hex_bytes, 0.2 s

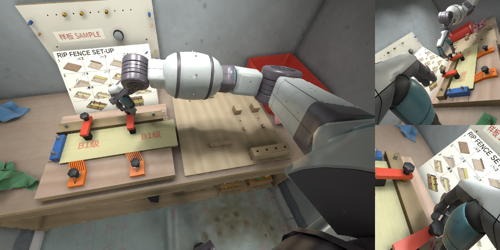R -254 520 467, 1 100 1, -78 0 62, 34, tips 21 31 153, 34 85 155, 9 86 154. L -711 412 187, 26 94 23, -71 35 -61, 119, tips 21 14 152, 30 -130 154, 6 -130 154. Base. Head -27 54. Camera 655, 0 81 59, 100 0 0

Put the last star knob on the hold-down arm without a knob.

80180E8007FB81F41DB238038137FD8008008007FF7F2801800800800800800800000800800800800800800800800800800800800800800
